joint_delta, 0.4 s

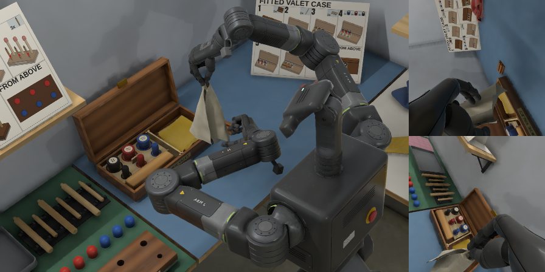R joints 113 30 -67 88 87 -89 28, 520 -75 368, 0 0 -100, 84 55 0, 0, tips 15 40 124, 24 47 125, 6 48 126, -10 43 56, -22 42 51. L joints 88 8 -83 127 21 -98 14, 422 -76 195, 81 26 -53, -31 95 0, 50, tips 15 -14 125, 24 -79 125, 6 -79 125, -10 -40 66, -22 -39 60. Torso joints 230. Base. Camera -484 926 1496, 51 -51 -69, -73 -68 -5

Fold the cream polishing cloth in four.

Rt503529486i494487493m498485490r500500500l500500500 L499501501500500502499501t500500500i500500500m500500500r500500500l500500500 B500500500
